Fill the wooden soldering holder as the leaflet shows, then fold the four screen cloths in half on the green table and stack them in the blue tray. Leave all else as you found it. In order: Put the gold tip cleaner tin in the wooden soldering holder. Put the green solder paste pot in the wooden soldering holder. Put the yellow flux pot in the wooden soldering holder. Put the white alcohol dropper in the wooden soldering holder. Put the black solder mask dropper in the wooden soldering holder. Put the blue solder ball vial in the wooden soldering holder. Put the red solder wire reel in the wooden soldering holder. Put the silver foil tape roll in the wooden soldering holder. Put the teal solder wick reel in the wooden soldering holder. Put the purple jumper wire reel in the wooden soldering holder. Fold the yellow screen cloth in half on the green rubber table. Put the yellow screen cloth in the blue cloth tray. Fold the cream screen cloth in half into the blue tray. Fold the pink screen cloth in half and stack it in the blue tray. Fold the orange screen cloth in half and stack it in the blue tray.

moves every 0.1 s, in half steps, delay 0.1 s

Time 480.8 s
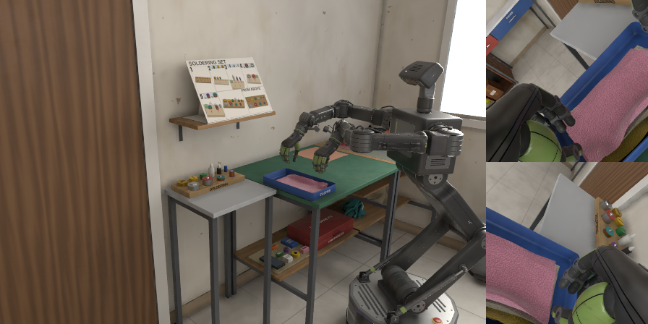C518 R561648719500600500414500450023t515528625i521565626m504566625r488566622l473567610e639596782 L593651685500600500588500548023t515472625i521434625m504435625r487434622l473432609e619598621

B500499498
B500498491
B500496482
B500493472
B499491462
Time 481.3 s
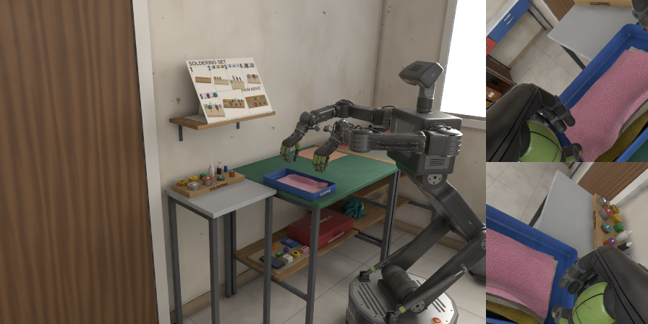C518 R563648725500600500412500453023t515528625i521565626m504566625r488566622l473567610e644596787 L594651690500600500589500545023t515472625i521434625m504435625r487434622l473432609e617598627

B499489453
B499487446
B499485439
B499484433
